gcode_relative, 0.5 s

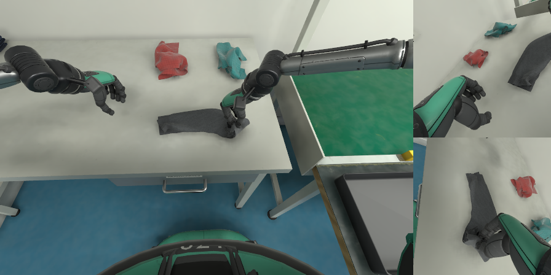R 467 -117 833, -19 -21 -96, 63 73 -28, 0, tips 15 38 125, 20 54 126, 4 53 125, -13 47 122, -28 49 109. L 508 242 895, 0 0 -100, -94 34 0, 36, tips 15 -21 124, 21 -72 125, 4 -73 125, -12 -73 122, -28 -75 109. Base. Head -3 52. Camera 117 -4 1307, 54 -3 -84, -5 -100 1

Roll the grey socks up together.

T1 G91 G1 X14.4 Y15.2 Z-1.5 A-12.4 B10.5 C1.5 S0.0
T2 G91 G1 X0.0 Y0.0 Z0.0 A0.0 B0.0 C0.0 S36.8
